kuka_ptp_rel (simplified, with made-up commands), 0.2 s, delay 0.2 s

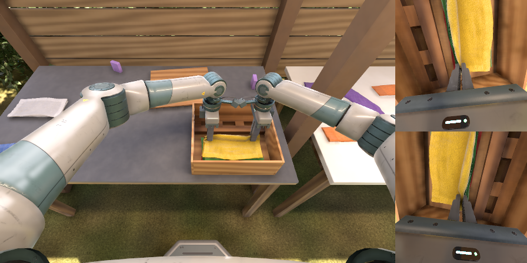R joints 57 36 -74 85 70 -89 -43, 598 -239 55, -15 1 -99, 99 -1 -15, 8. L joints 68 3 -92 66 -102 82 -26, 599 -54 55, -15 0 -99, -99 1 15, 5. Torso joints 840. Base. Head 0 54. Camera 130 -2 755, 58 0 -81, 0 -100 0

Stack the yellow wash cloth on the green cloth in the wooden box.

R: PTP_REL {A1 0.06, A2 0.04, A3 -0.05, A4 0.19, A5 -0.40, A6 0.13, A7 0.19}
R: GRIP(5.6)
L: PTP_REL {A1 0.06, A2 0.02, A3 -0.09, A4 0.13, A5 -0.33, A6 -0.21, A7 0.17}
L: GRIP(4.1)
